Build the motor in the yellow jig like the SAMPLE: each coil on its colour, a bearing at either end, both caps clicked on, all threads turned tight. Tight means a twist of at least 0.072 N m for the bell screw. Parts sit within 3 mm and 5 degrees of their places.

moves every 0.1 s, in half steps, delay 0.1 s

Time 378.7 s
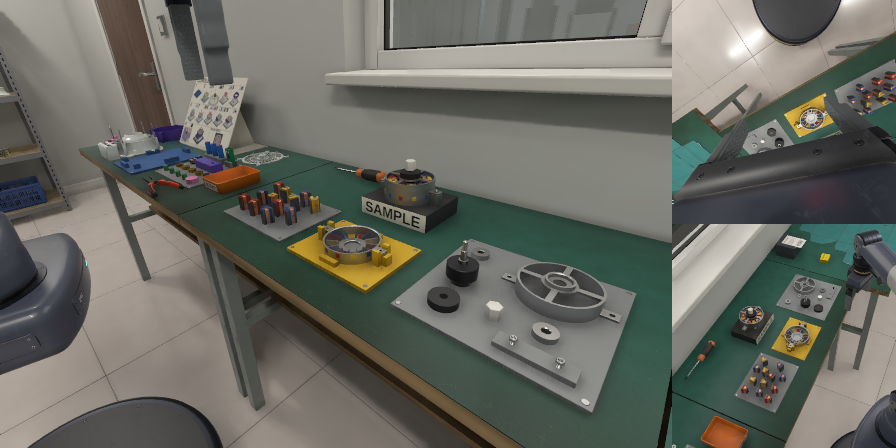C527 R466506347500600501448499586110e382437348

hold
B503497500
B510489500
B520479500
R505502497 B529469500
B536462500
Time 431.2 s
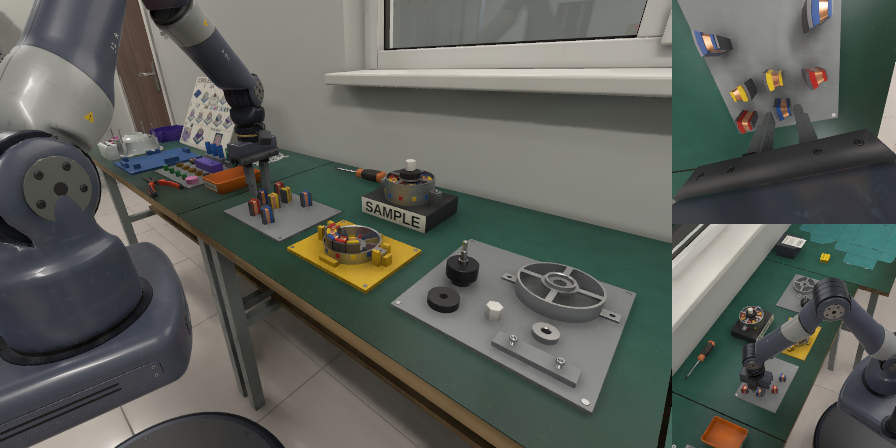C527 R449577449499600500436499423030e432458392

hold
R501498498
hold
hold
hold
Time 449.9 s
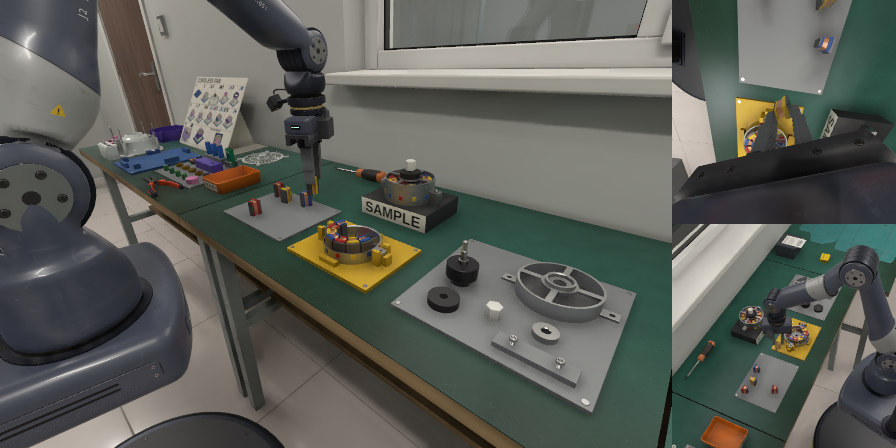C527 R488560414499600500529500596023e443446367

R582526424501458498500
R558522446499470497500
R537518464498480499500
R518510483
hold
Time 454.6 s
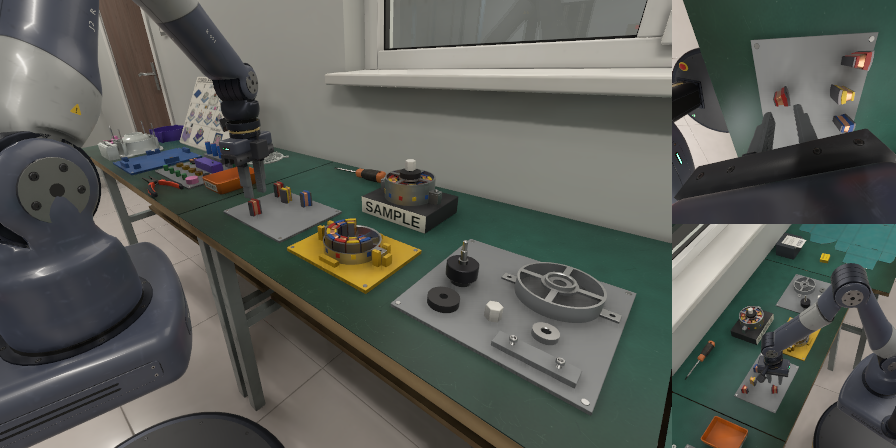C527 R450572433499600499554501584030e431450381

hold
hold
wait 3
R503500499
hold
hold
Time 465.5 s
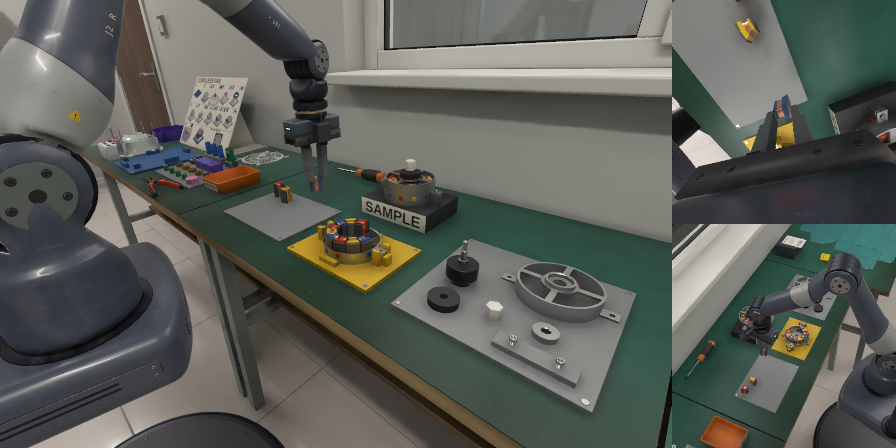C527 R488562428499600500580501560023e446452377

R576488392500510500500
R576504390498510499500
R570518397498510499500
R562524409498510499500
R545522433
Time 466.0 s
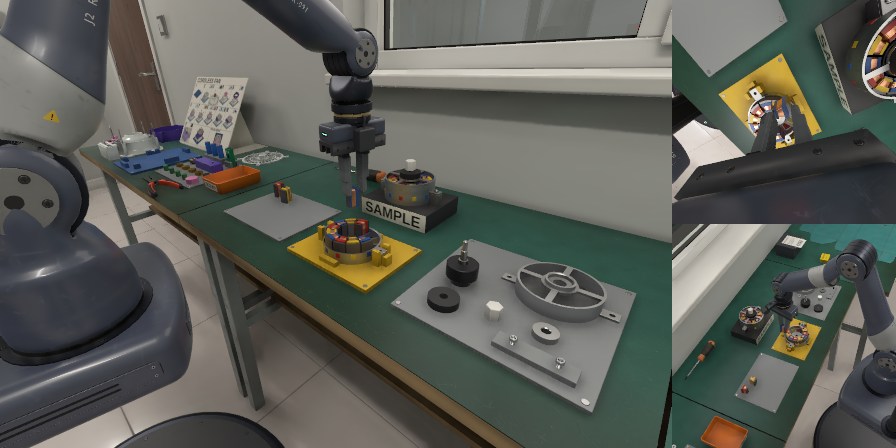C527 R507562400499600500586501552023e453449363

R528516461501504498500
R512510483501502498500
hold
hold
hold
hold
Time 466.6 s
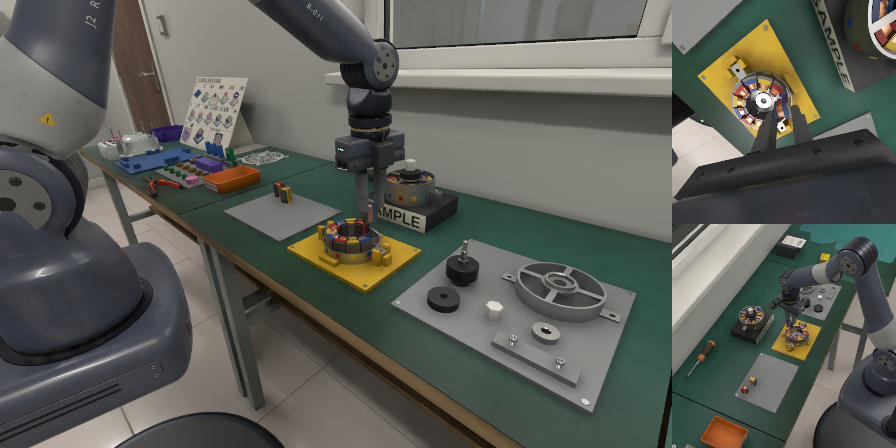C527 R512565392500600500587500549023e458450360

hold
hold
R498498499
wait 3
R500506500
R500516500499500502500
R500526500
R501530498
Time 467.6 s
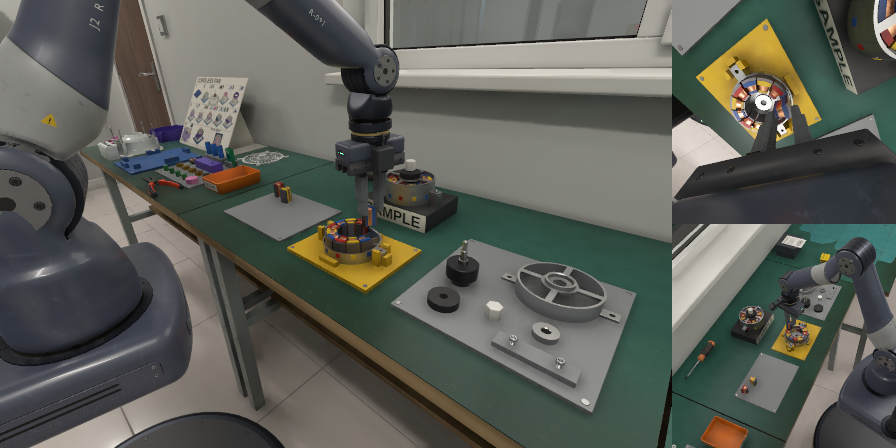C527 R512569392499600500587501549023e460452362

R499530497
R499528497
R498522499
R498514499
hold
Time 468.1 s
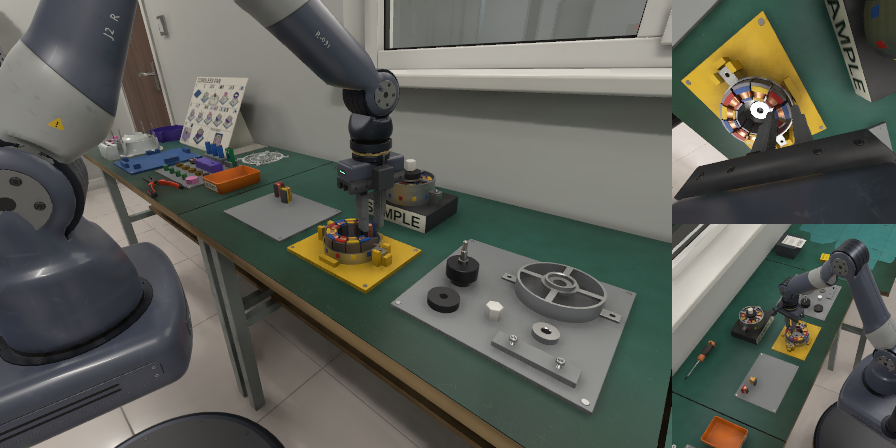C527 R512576392499600500587501549023e463454363

R499500497
hold
hold
R498500499500500500510
R498500499500500500507
hold
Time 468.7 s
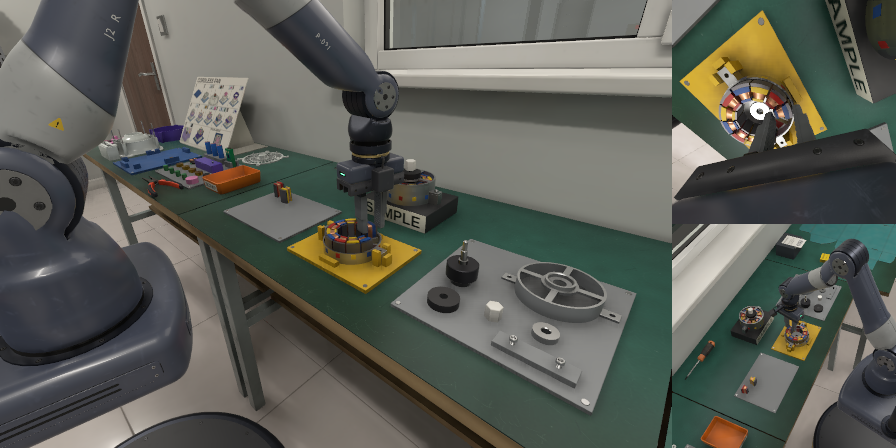C527 R512576392499600500587501549030e463455364

hold
R501488498
R501470498
R494458506
R480454521500496500500
R463462542500492500500
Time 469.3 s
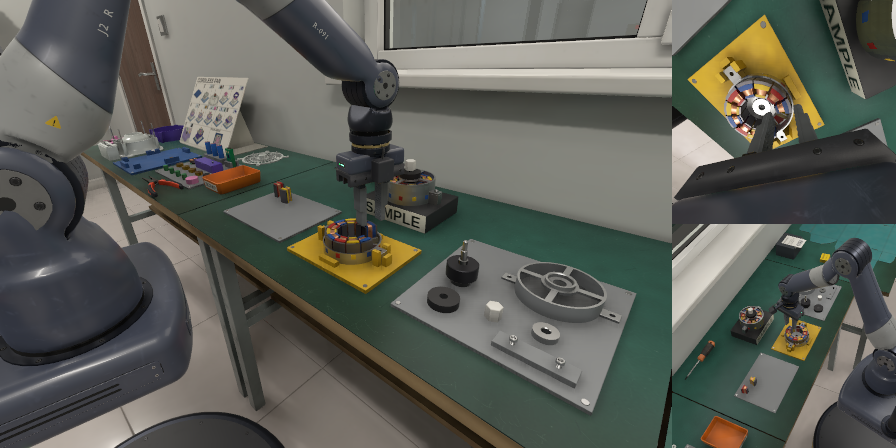C527 R511570393499600500587501550030e458451362

R445480564500490500500
R427494585500486500500
R417500597500482500500
R410502605502482501500
R410504607502482501500
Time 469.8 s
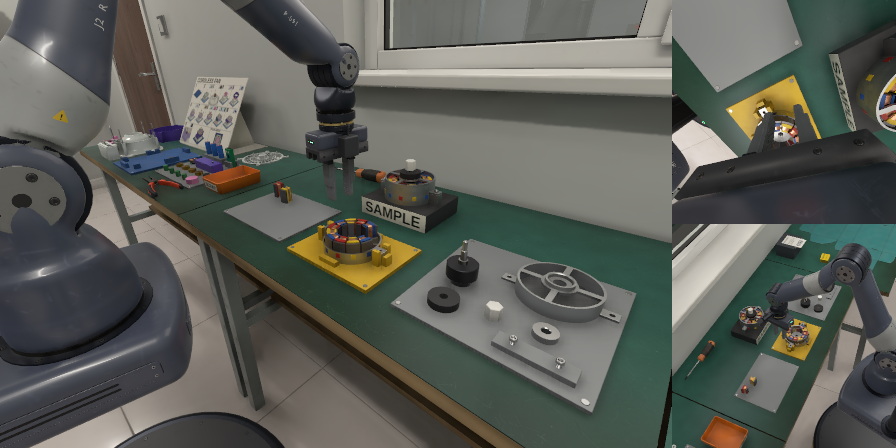C527 R496566412499600499581501559030e451450369

R408508606502482501500
R408514606502482501500
R414518600502482501500
R427520587502484501500
R445518564502488501500
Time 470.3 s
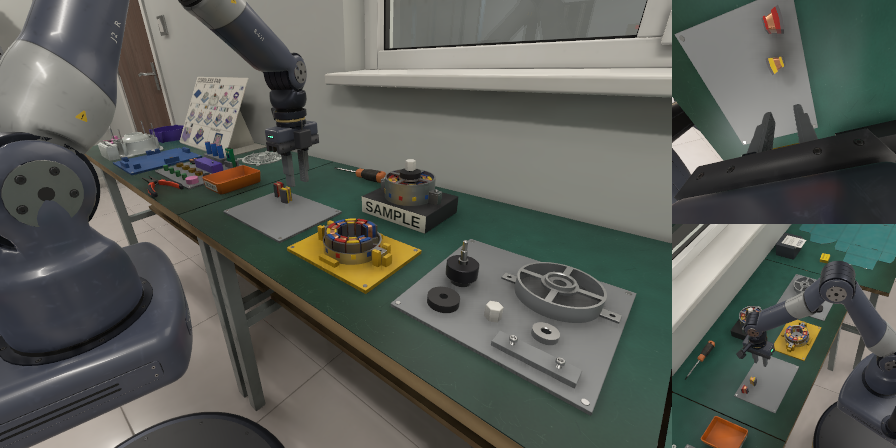C527 R470570443500600499569501573030e440457387

R463514542
R482508522502496501500
hold
hold
R501498498
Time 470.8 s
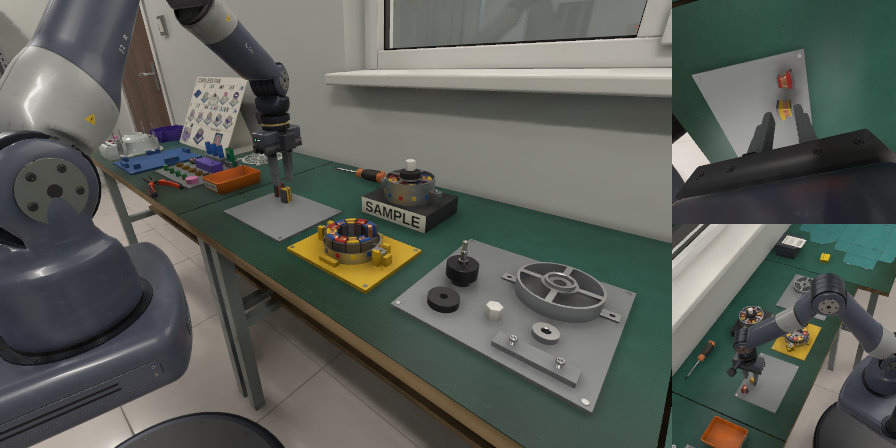C527 R464573452500600500565500576030e438459392

hold
R499504497
R499514497500502500500
R501520498
R501518498
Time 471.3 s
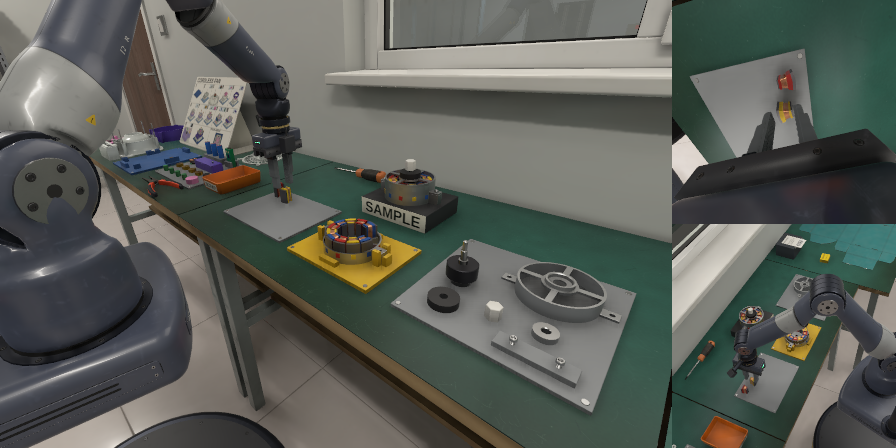C527 R464575452499600500565501576030e439460392

R501512496
R501506498
R501502498
hold
hold
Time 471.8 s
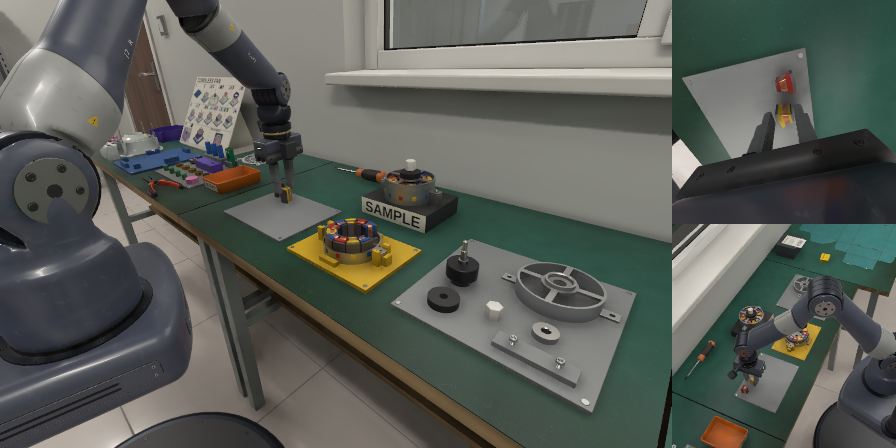C527 R464577452499600500565501576030e439461394

R501498498500500500470
hold
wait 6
R499498497
hold
hold
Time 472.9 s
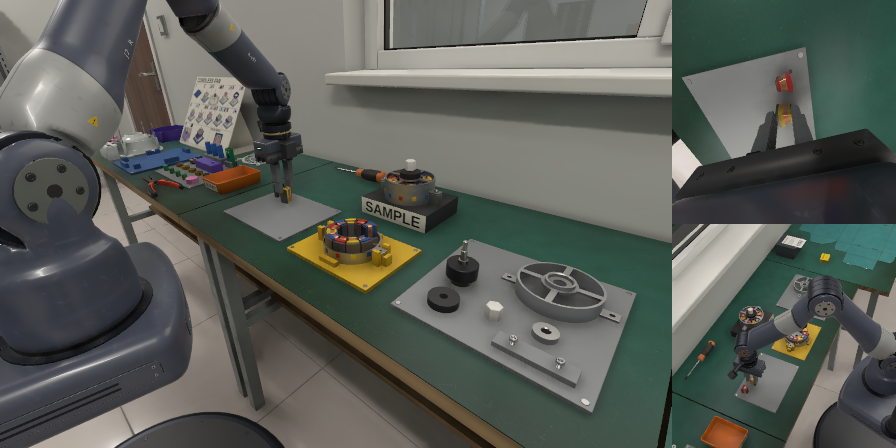C527 R464577452499600500565501576023e439461394

hold
R501490498
R501480496
R505464491500494500500
R509454484500486500500
R520446473500474500500
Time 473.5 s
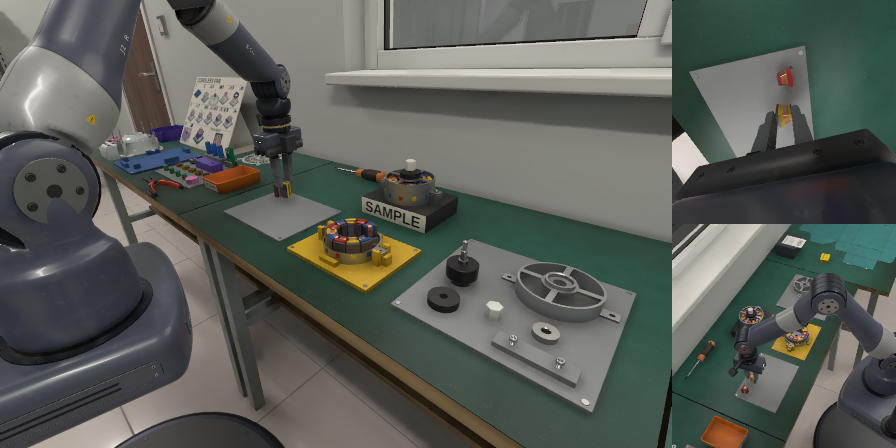C527 R465572451499600500563501578023e439459392

R530446459500462500500
R541452446500446500500
R549460434500434500500
R557474424500424500500
R563488418498418499500
